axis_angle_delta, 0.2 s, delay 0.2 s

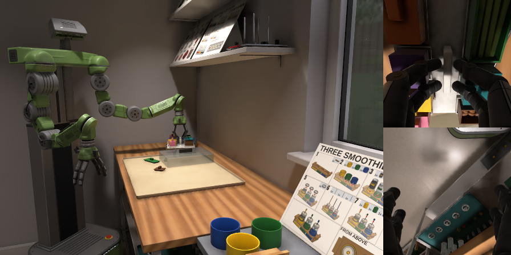R 400 -228 38, 0 0 -100, 0 100 0, 126, tips 18 -74 147, 18 74 147, -18 74 147, -18 -74 147. L 446 547 93, 3 1 -100, 86 51 3, 16, tips 18 16 147, 18 -16 147, -18 -15 147, -18 16 146. Base. Camera 1421 -1184 480, -45 88 -16, 89 45 -1

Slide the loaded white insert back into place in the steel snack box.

right position: 0.0 0.0 0.0; thumb: 0.0 0.0 0.0; index: 0.0 0.0 0.0; middle: 0.0 0.0 0.0; ring: 0.0 0.0 0.0
left position: 0.0 0.0 -0.4; rotation: 0.69 -0.66 0.29 0.2; gripper: 1.5; thumb: 0.0 -0.2 0.0; index: 0.0 0.1 0.0; middle: 0.0 0.1 0.0; ring: 0.0 0.0 0.0
base: 0.0 0.0 0.0
